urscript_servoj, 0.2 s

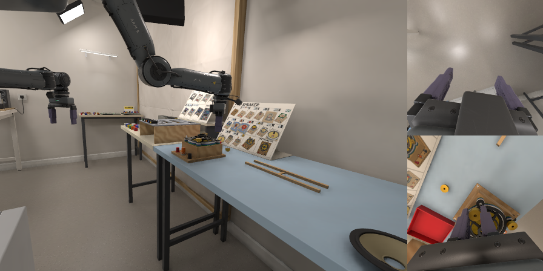R joints 16 16 58 71 -59 -96 -81, 368 -611 932, 1 0 -100, -99 17 0, 25. L joints 0 0 -11 99 3 -99 7, 428 179 926, 0 0 -100, 0 -100 0, 94. Torso joints 607. Camera -510 -545 1055, 98 0 -18, 1 -100 4
servoj([0.2800, 0.2836, 1.0184, 1.2369, -1.0324, -1.6725, -1.4115]) # right
rq_move(188) # right
servoj([0.0035, 0.0084, -0.1892, 1.7226, 0.0606, -1.7248, 0.1292]) # left
rq_move(0) # left
set_torso([0.607])

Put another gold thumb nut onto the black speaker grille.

servoj([0.2995, 0.2831, 1.0769, 1.2223, -1.1862, -1.7068, -1.5898]) # right
rq_move(255) # right
